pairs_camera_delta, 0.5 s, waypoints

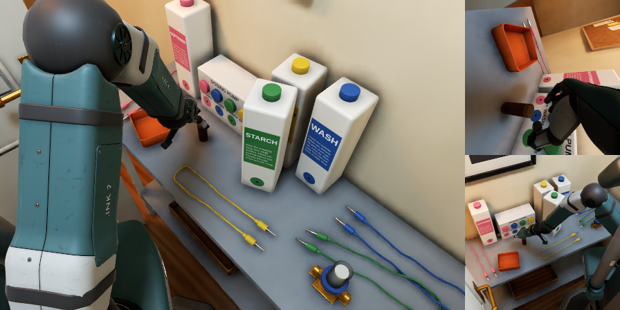R -92 -110 909, 51 26 82, -50 -69 52, 28, tips 16 17 107, 16 77 107, 6 43 74. Base. Camera 760, -1 -60 -80

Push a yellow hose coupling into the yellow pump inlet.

position x=+4 y=+6 z=+15 rotation rx=+0.0 ry=+0.3 rz=+0.4 grip=+1 thumb thumb_x=+0 thumb_y=+0 thumb_z=+0 index index_x=+0 index_y=+1 index_z=+0 middle middle_x=+0 middle_y=+0 middle_z=-1 | base forward=+0 left=+0 turn_left=+0.0
